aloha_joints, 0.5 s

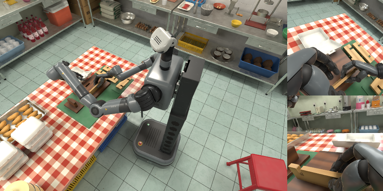R joints 25 37 -53 102 6 -33 97, 595 5 840, 15 70 -70, 99 -13 8, 7, tips 16 37 123, 25 60 124, 6 60 124, -14 60 121. L joints 56 29 -16 71 79 -101 24, 625 103 1016, -63 -39 -68, -76 51 41, 34, tips 17 -22 123, 26 -72 124, 6 -72 124, -13 -40 67. Torso joints 637. Base. Camera -91 713 1920, 21 -57 -80, -93 -38 2
[0.974, 0.501, -0.277, 1.242, 1.382, -1.763, 0.413, 0.36, 0.017, -0.022, 0.123, 0.026, -0.072, 0.124, 0.006, -0.072, 0.124, -0.013, -0.040, 0.067, 0.429, 0.648, -0.930, 1.772, 0.113, -0.580, 1.697, 0.07, 0.016, 0.037, 0.123, 0.025, 0.060, 0.124, 0.006, 0.060, 0.124, -0.014, 0.060, 0.121, 0.637, 0.000, 0.000, 0.000]

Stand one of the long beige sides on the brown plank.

[0.971, 0.505, -0.274, 1.249, 1.385, -1.766, 0.415, 0.36, 0.017, -0.021, 0.123, 0.026, -0.072, 0.124, 0.006, -0.073, 0.124, -0.013, -0.041, 0.067, 0.412, 0.634, -0.934, 1.792, 0.092, -0.598, 1.704, 0.00, 0.020, 0.058, 0.114, 0.024, 0.044, 0.118, 0.006, 0.052, 0.119, -0.013, 0.055, 0.120, 0.637, 0.000, 0.000, -0.001]
